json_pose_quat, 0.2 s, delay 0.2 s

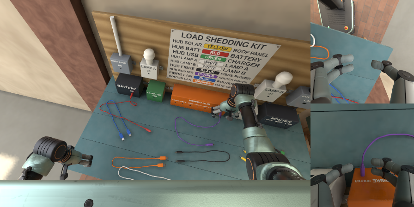R 500 -364 56, -1 1 -100, 22 98 0, 37, tips 0 -28 131, 12 26 131, -12 26 130. L 256 341 77, 0 0 -100, 0 100 0, 36, tips 0 27 130, 12 -26 131, -12 -26 130. Base. Head 0 58. Camera 122 0 817, 52 0 -85, 0 -100 0
{"right": {"position": [0.500, -0.364, 0.056], "rotation": [0.005, -0.109, -0.994, -0.002], "gripper": 0.037, "thumb": [0.000, -0.028, 0.131], "index": [0.012, 0.026, 0.131], "middle": [-0.012, 0.026, 0.130]}, "left": {"position": [0.256, 0.341, 0.077], "rotation": [0.000, -0.001, -1.000, 0.001], "gripper": 0.036, "thumb": [0.000, 0.027, 0.130], "index": [0.012, -0.026, 0.131], "middle": [-0.012, -0.026, 0.130]}, "base": [0.000, 0.000, 0.000], "head": [0.001, 1.020]}

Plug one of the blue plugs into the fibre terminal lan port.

{"right": {"position": [0.442, -0.333, 0.071], "rotation": [-0.001, -0.280, -0.960, -0.002], "gripper": 0.036, "thumb": [0.000, -0.028, 0.130], "middle": [-0.012, 0.027, 0.130]}, "left": {"position": [0.255, 0.341, 0.077], "thumb": [0.000, 0.028, 0.130]}, "head": [-0.001, 1.018]}
